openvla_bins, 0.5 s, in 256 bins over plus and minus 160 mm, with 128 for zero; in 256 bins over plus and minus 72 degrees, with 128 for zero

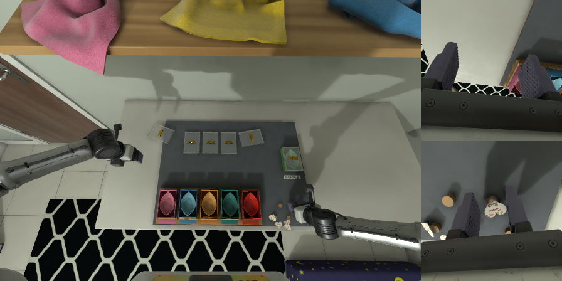R 378 288 733, -7 3 100, 98 -19 7, 36. L -335 73 675, 0 36 93, 100 1 0, 81. Base. Head 0 69. Camera 823, 0 -36 -93

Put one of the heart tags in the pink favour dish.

128 128 130 128 128 128 72 128 128 128 128 128 128 219 128 128 128 128 128
